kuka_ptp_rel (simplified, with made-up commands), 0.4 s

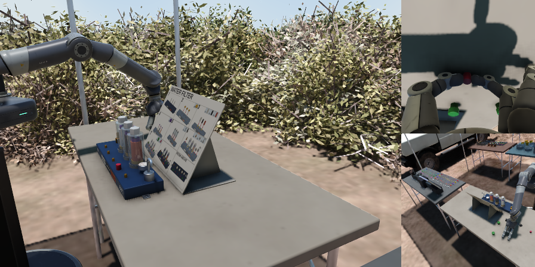R joints -58 71 13 53 -44 65 -7, 429 651 9, 18 -1 -98, 39 92 6, 12, tips 0 -21 157, 30 122 159, 0 15 159, -30 121 159. Torso joints 853. Base. Camera 1301 -676 518, -42 85 -31, 90 43 -2

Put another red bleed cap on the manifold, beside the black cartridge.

PTP_REL {A1 0.39, A2 -2.38, A3 0.15, A4 1.91, A5 0.07, A6 0.49, A7 -0.80}
GRIP(0.3)
SET_thumb({thumb_x 0.0, thumb_y 5.2, thumb_z -2.7})
SET_index({index_x 0.0, index_y -9.4, index_z 7.7})
SET_middle({middle_x 0.0, middle_y -7.4, middle_z -5.2})
SET_ring({ring_x 0.0, ring_y -9.3, ring_z 6.3})
